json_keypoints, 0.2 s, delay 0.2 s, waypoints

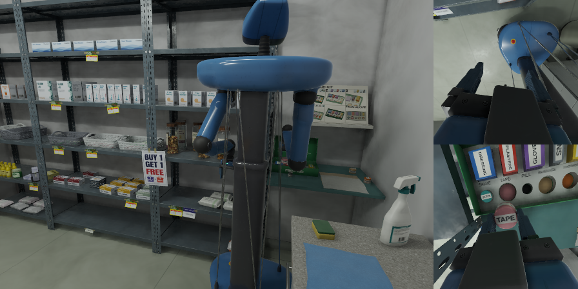R 431 -104 112, 27 4 -96, 13 -99 0, 48. L 130 210 17, 0 0 -100, -17 -98 0, 94. Base. Camera -1279 -303 594, 90 38 -23, 40 -92 2
{"right": {"points": [398.1, -108.2, 227.6, 426.2, -70.1, 112.2, 435.0, -137.6, 112.1]}, "left": {"points": [129.9, 210.0, 136.7, 120.1, 153.8, 16.7, 139.8, 266.1, 16.7]}, "base": [0.0, 0.0, 0.000]}

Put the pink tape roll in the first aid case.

{"right": {"points": [454.7, -110.8, 208.6, 474.6, -74.6, 91.2, 483.1, -140.0, 91.0]}, "left": {"points": [129.7, 209.9, 137.1, 119.0, 153.8, 17.2, 140.2, 265.8, 17.1]}, "base": [0.3, -0.9, -0.001]}
